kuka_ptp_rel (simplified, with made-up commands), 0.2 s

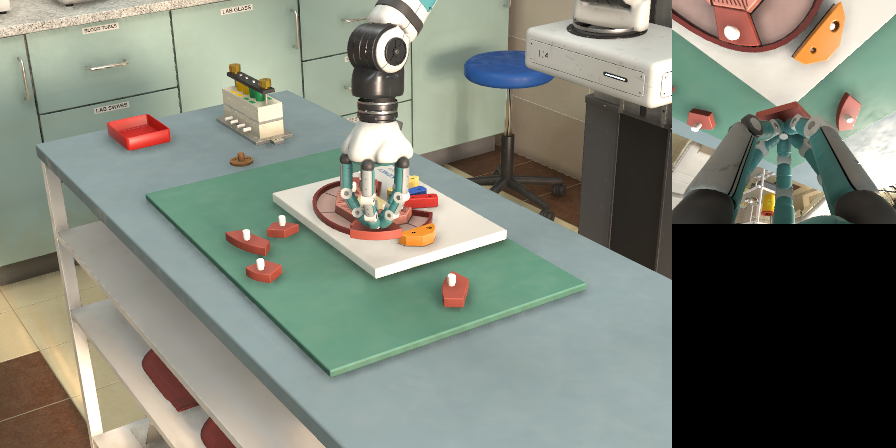R joints -13 45 86 7 42 -68, 684 167 949, 11 11 -99, 23 96 13, 8, tips 0 -12 146, 11 -4 146, 7 10 146, -7 10 146, -12 -4 146. Torso joints 741. Base. Camera 1436 1347 1586, -45 -79 -42, -86 52 -4

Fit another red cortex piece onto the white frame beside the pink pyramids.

PTP_REL {A1 2.88, A2 -5.85, A3 10.73, A4 3.02, A5 -4.05, A6 -13.90}
GRIP(0.0)
SET_index({index_x -1.0, index_y 0.1, index_z -0.5})
SET_ring({ring_x 0.0, ring_y -1.0, ring_z -1.0})
